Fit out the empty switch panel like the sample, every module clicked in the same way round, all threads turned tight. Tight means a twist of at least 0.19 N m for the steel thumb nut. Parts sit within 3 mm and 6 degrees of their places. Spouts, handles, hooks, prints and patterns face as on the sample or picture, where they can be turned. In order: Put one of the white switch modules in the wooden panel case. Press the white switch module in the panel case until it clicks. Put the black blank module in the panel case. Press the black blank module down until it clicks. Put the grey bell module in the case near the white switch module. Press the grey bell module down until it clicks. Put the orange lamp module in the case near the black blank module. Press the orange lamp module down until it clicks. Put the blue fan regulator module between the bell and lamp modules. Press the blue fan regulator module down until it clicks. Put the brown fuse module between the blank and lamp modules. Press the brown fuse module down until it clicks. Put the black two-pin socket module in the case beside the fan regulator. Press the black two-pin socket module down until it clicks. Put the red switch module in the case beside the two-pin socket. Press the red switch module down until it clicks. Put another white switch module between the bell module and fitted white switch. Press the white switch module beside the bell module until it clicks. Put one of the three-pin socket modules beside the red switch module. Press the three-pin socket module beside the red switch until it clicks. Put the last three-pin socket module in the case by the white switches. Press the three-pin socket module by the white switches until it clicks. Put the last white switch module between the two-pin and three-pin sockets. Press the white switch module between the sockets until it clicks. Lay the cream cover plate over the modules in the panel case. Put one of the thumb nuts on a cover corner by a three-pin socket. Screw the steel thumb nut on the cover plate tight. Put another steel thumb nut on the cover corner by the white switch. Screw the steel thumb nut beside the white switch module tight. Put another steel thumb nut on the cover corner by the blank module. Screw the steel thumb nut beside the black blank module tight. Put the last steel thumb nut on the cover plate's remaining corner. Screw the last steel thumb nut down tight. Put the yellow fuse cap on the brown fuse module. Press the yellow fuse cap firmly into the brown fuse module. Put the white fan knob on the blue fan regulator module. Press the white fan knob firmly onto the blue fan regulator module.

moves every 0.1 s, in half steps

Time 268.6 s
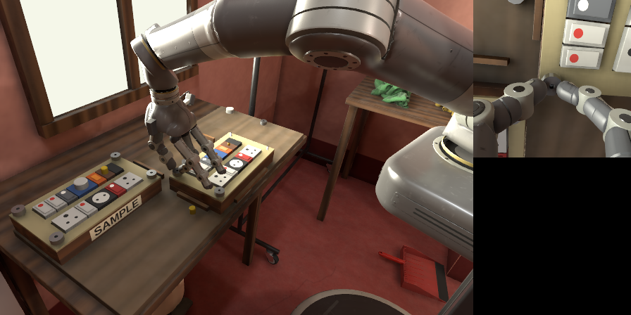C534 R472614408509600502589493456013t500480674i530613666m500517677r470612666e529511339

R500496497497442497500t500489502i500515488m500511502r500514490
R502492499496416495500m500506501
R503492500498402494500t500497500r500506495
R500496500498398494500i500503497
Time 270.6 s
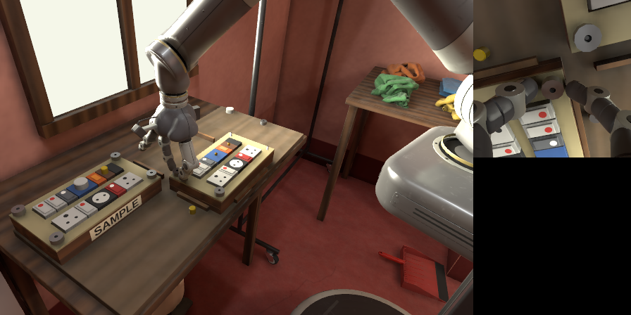C534 R472616408500600500435500576029t500472675i530621660m500525678r470625657e539485371

R500500500500502500500t500509500
R500500500500504500500t500504500m500495500
Rt500504501m500494500
R500500500500502500500t500508497i500502498m500485494r500498502
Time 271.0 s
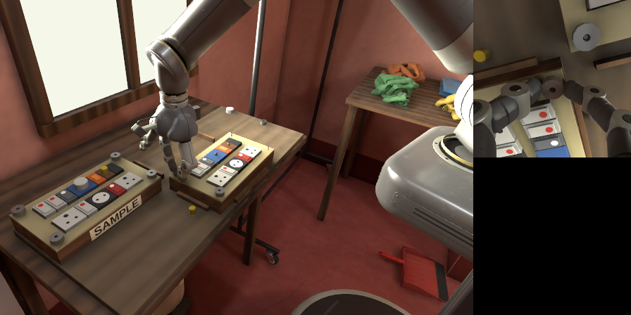C534 R472616408500600500436500577020t500477676i530621660m500521679r470625657e539485371

R500500500500502500500t500520491i500499500m500467484r500494505
R500500500500506500500t500530484i500496504m500454472r500493506
R500500500500514500500t500529485i500494505m500457474r500492506
R500498500500522500500t500531484i500494504m500454472r500492506e496506485
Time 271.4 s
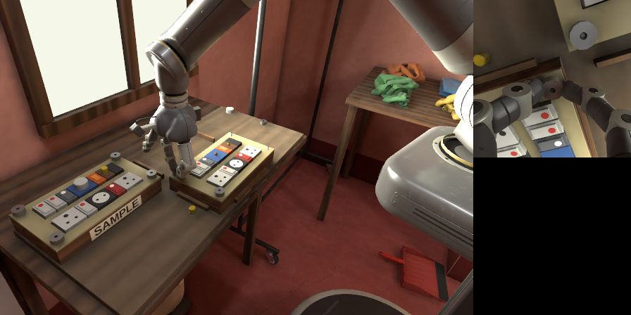C534 R472617408500600500443500582016t500480675i530615665m500519677r470617663e539485370

R500498500500532500500i500494504m500453471r500492506
R500498500500540500500i500495504r500492505
R500498500500544500500i500493504r500492505
R500498500500542500500i500493504r500492505
